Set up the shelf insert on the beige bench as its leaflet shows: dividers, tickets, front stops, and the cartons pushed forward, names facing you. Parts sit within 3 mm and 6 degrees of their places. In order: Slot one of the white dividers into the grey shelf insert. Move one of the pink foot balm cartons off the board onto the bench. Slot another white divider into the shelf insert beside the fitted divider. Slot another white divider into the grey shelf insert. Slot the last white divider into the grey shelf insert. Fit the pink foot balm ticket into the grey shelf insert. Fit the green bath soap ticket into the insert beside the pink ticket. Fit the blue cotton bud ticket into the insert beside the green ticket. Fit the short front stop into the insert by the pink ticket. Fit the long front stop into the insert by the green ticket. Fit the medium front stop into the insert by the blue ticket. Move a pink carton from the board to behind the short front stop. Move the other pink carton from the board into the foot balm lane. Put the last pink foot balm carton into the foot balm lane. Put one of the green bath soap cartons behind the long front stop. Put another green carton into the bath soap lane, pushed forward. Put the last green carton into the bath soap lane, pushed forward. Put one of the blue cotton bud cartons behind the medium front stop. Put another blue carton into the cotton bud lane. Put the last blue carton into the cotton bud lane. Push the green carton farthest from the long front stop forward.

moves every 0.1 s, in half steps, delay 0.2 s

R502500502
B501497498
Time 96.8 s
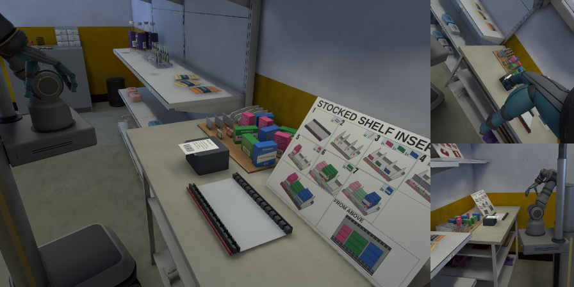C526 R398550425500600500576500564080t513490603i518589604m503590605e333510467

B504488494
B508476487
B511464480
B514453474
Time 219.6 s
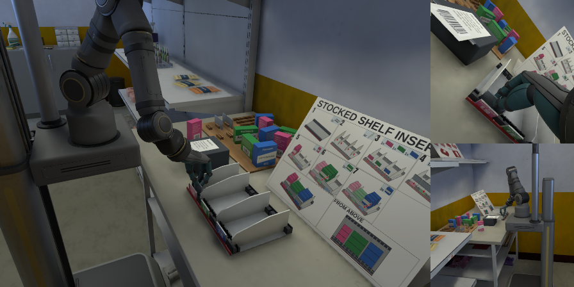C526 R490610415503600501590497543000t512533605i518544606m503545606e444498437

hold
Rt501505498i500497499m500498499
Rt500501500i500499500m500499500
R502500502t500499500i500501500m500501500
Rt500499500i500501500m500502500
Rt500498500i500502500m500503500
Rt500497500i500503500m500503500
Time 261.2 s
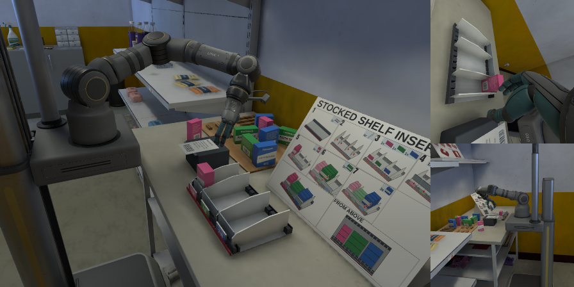C526 R511587442480598504473499404044t513511604i518568605m503568605e452532495

R552492592501414492500
R552494592501414492500
R554494590503412492500
R552496590503412492500
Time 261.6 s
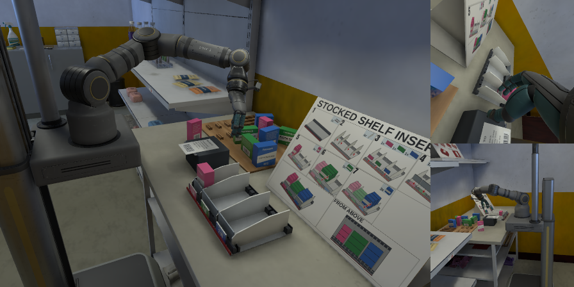C526 R519586456484599496519499402044t513511604i518568605m503568605e443530500

R552498590505412493500
R552498590505412493500
R552500590507412493500
R552500588507412493500
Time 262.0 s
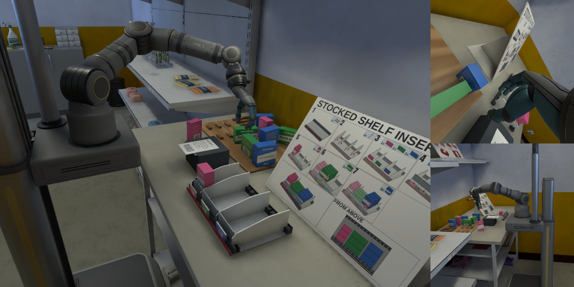C526 R527586470490599491562499421044t513511604i518568605m503568605e437525502

R552500588509412495500
R552502588508412497500
R554504588508414497500e533460452
R555506586510414497500e544466444
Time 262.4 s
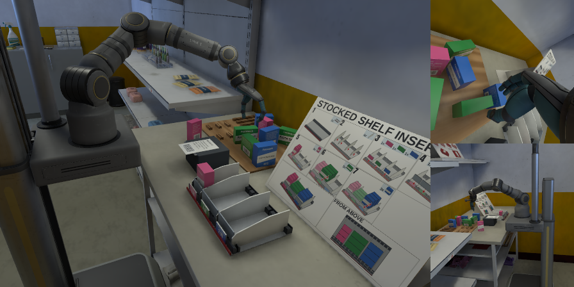C526 R535586484496600492591500458044t513511604i518568605m503568605e436518498

R555506586510414497500
R555508586510412499500
R555510586510412499500
R555516584510414501500
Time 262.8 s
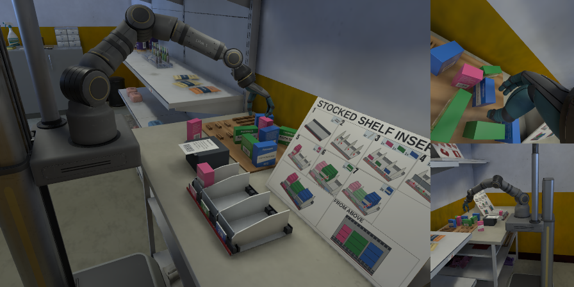C526 R543588498499600495600501503044t513511604i518568605m503568605e444514489

R552522578510422501500
R539518554508444501500
hold
R509504509506486501500
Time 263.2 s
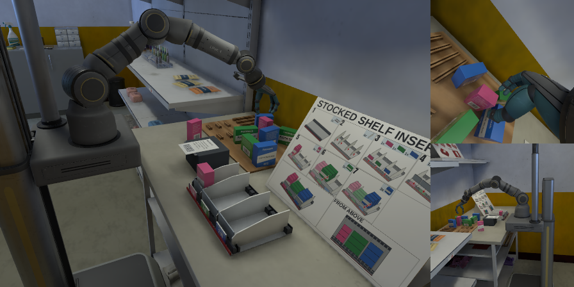C526 R551591511500600498590501544044t513511604i518568605m503568605e456519480

hold
R500500498502498500500
hold
R500502498
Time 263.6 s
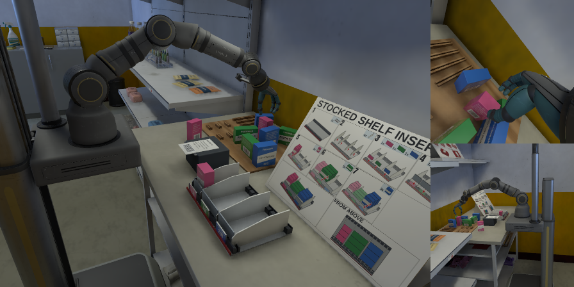C526 R552591512500600500587500549044t513511604i518568605m503568605e459520478

R502518498500502500500
R503536496
R503544496
R500544498500502500500t500504500i500497500m500498500
R500532500t500506500i500495500m500495500
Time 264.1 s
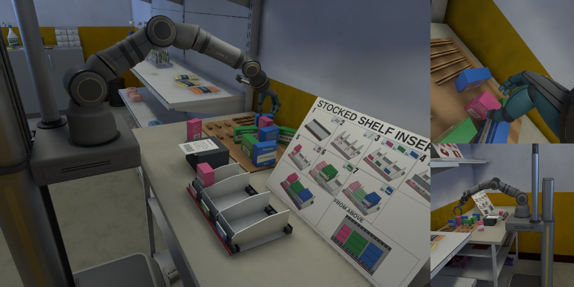C526 R552595512500600500587500549044t513511604i518568605m503568605e460522478

R500522500
R500512498t500505500i500495500m500496500
Rt500504500i500495500m500496500
Rt500504500i500495500m500496500
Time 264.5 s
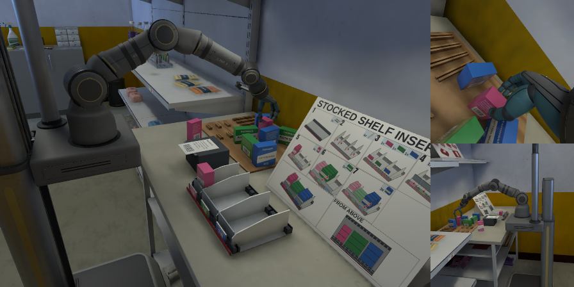C526 R552600512500600500588500548035t513516604i518563605m503564605e460524478

Rt500504500i500495500m500496500
Rt500504500i500499500m500496500
Rt500499500m500496500
Rt500502499i500498499m501500500
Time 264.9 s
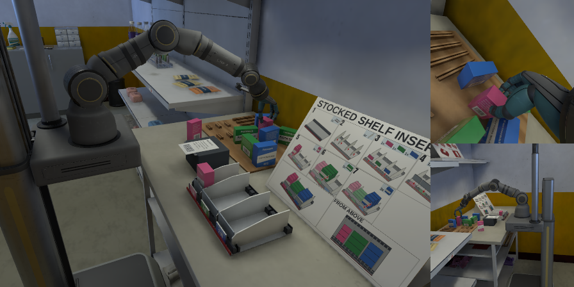C526 R552600512500600500588500548027t513519605i518559606m503559605e461524478

R500498500t500506499i500495499m501500500
R500494500t501510498i500494499m500499499
R500486500
R500472498m500497499
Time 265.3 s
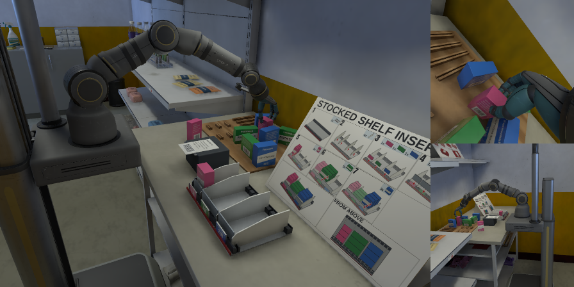C526 R552600512500600500588500548026t513520604i518558605m504559605e460524478

R497444495502502500500i500494499
R491414493502508500500
R474384484506522501500
R455366474508538503500
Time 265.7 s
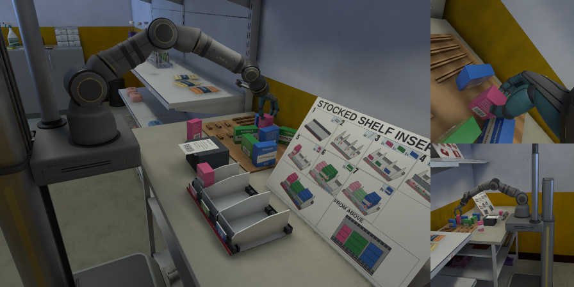C526 R552593511500600500588500547026t513520604i518558605m504559605e459520478

R435370461511558506500
R420386451513574506500e384420524
R411412443513584508500
R410432439513588510500
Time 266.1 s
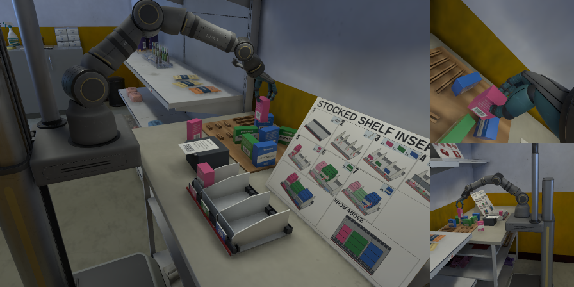C526 R544574507499600505597500524026t513520604i518558606m504559605e446507479

R414452434511590512500
R419466432506590513500
R423476431502590514500
R427484429500590514500
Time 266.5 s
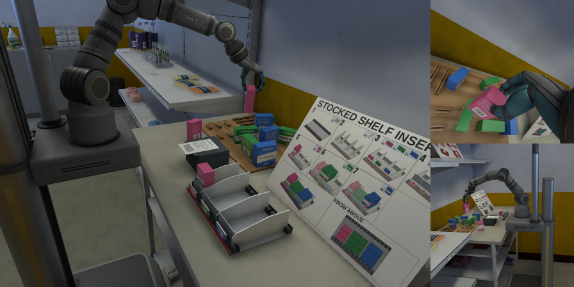C526 R529565497498599513596506473026t513520604i518558606m504559605e429501483

R432490426498590516500
R438496423496590516500e474528545
R442502421492590517500
R448506420490588517500
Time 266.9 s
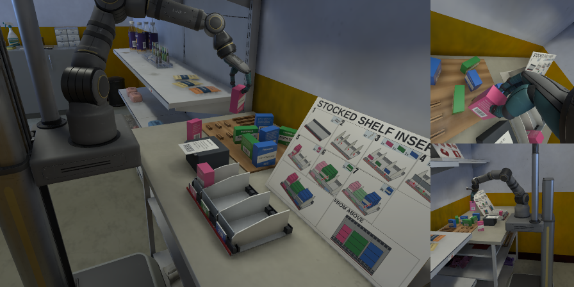C526 R519563487497599515576512436026t513520604i518558606m504559605e422502488

R453510417486588516500
R459514414484588516500
R466518410482588516500
R472520409482588514500
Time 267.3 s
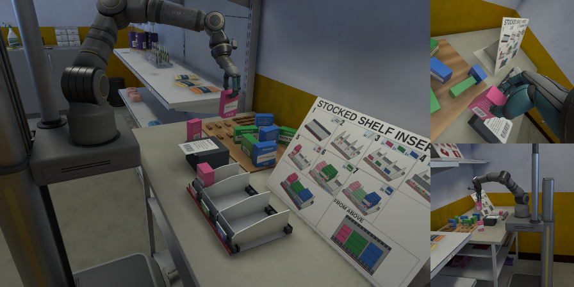C526 R511565475495599511538513409026t513520604i518558606m504559605e423508495

R477524406480588513500
R481526404478588513500
R487530401478586511500
R492532400478586511500
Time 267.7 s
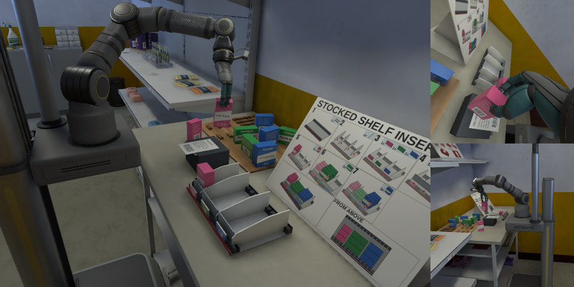C526 R507568460491600505492504400026t513520604i518558606m504559605e433516497

R496534396477586509500
R500538395477586507500
R505542394477586505500
R507546392477584503500
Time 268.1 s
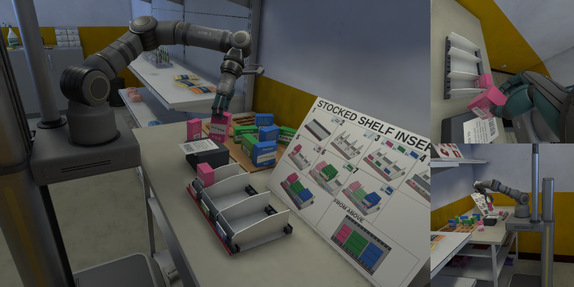C526 R506573445487599498448491415026t513520604i518558606m504559605e449525493

R507552394480580501500t502508499
R506554402482572500500
R502542430488552500500
R500526460
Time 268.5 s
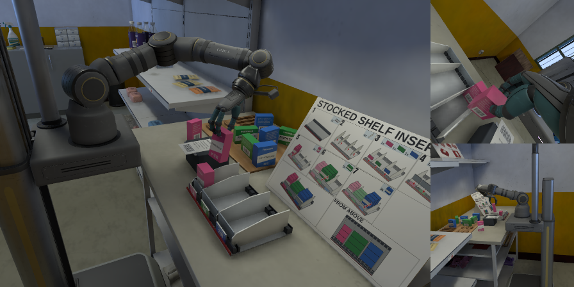C526 R507581428483598493418482446026t514520605i518558606m504559605e464535481

hold
hold
R500498500500500498500
hold
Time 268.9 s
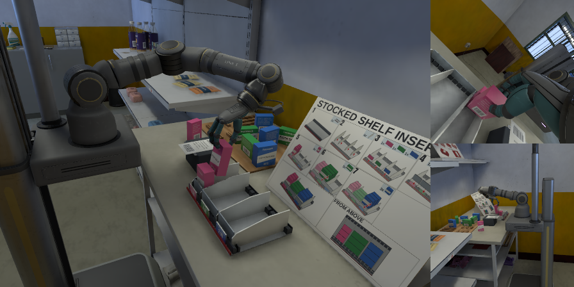C526 R507584423482598492411481458026t514520605i518558606m504559605e468538476

R502498500
hold
hold
R502502500498498500500
R502512502e499512508
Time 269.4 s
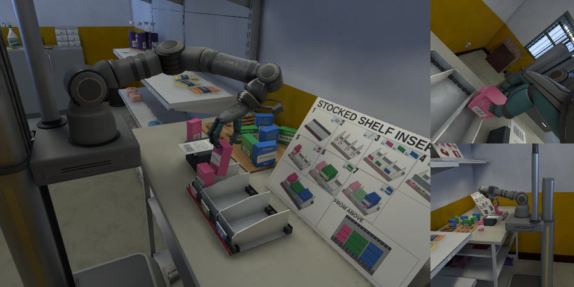C526 R507584423483598492411481458026t514520605i518558606m504559605e468537476

R500526502e499518510
R500544500
R498556500
R498564498
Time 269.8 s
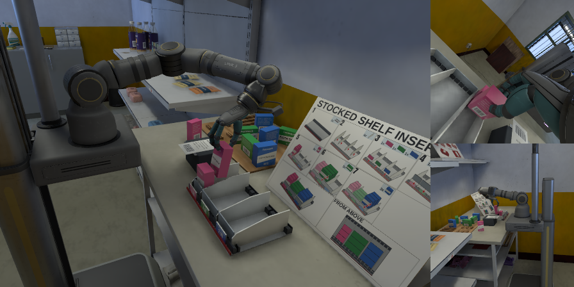C526 R507588424483598491412481457026t514520605i518558606m504559605e468540477

R498564498
R496552497
R496538499
R498522500
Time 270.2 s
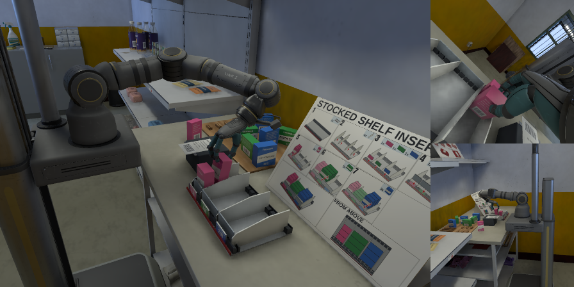C526 R507597423483598491412481457026t514520605i518558606m504559605e468544477

R500512500t500506499i499495499m500499500
R502506500t500502500i500498500
Rt500499500i500501500m500501500
R502502500t500499500i500501500m500501500
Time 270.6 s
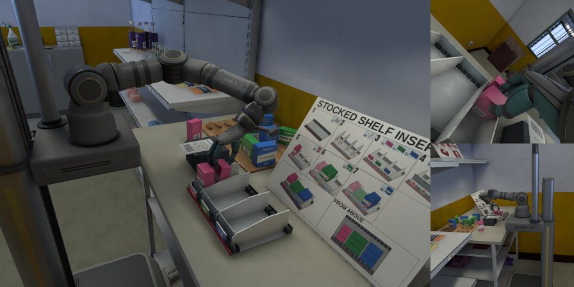C526 R507600423483598491412481457027t514519605i518558606m504559605e468545477

Rt500498500i500502500m500502500
Rt500498500i500503500m500503500
Rt500497500m500503500
Ri500503500m500501500
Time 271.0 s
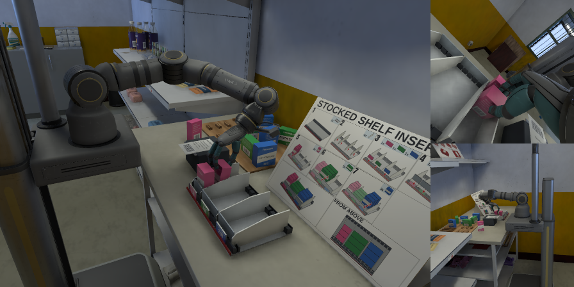C526 R507600424483598491412481457031t514517605i518561606m504561605e469545477

Ri500501500
R500498500t499500500
R502492500
R502486500t499499500i500501500m500501500
R502478500
